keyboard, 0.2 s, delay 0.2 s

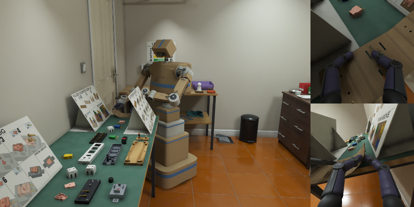R -345 542 2011, -6 1 -100, -93 36 5, 0, tips 0 -6 145, 0 7 146. L -180 566 1906, -40 70 -58, -82 0 57, 45, tips 0 31 146, 0 -31 146. Base. Camera 587, 0 24 97, 100 0 0

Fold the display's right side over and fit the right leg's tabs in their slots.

R> d4 r4 s1 i1 j9 L> z5
